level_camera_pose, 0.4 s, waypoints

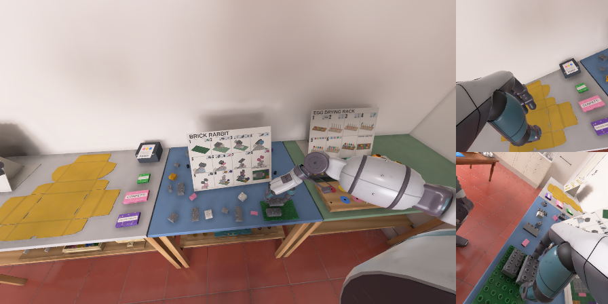R 222 652 369, 0 100 0, -100 0 -8, 37, tips 22 19 153, 21 96 154, 9 56 78. L -613 319 236, 0 100 1, 32 1 -95, 36, tips 21 -30 154, 30 -86 154, 5 -87 154. Base. Camera 712, 0 69 73, 100 0 0
R555663342500600500400500492037t500500500i500500500m500500500 L347580309500600501532501405036t500500500i500500500m500500500 B500500500

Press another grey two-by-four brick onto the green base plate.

R552662341499600500400499493021t503531494i505470494 Li500499500
